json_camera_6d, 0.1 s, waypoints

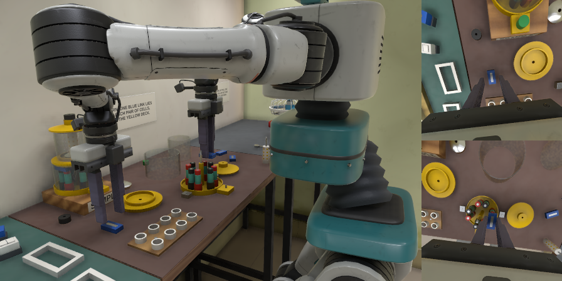R -10 37 939, 2 97 25, 49 -23 84, 24. L -226 161 696, 3 97 25, 47 -23 85, 43. Base. Camera 367, -2 -97 -25
{"right": {"position": [-0.010, 0.037, 0.939], "rotation": [-0.870, -0.103, 0.482, 0.493, -0.225, 0.841], "gripper": 0.024}, "left": {"position": [-0.226, 0.161, 0.696], "rotation": [-0.882, -0.092, 0.461, 0.470, -0.232, 0.852], "gripper": 0.043}, "base": [0.000, 0.000, 0.000]}

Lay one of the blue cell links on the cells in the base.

{"right": {"position": [-0.010, 0.036, 0.939], "rotation": [-0.866, -0.107, 0.488, 0.499, -0.231, 0.835], "gripper": 0.021}, "left": {"position": [-0.226, 0.160, 0.695], "rotation": [-0.882, -0.099, 0.460, 0.470, -0.232, 0.851], "gripper": 0.043}, "base": [0.000, 0.000, 0.000]}
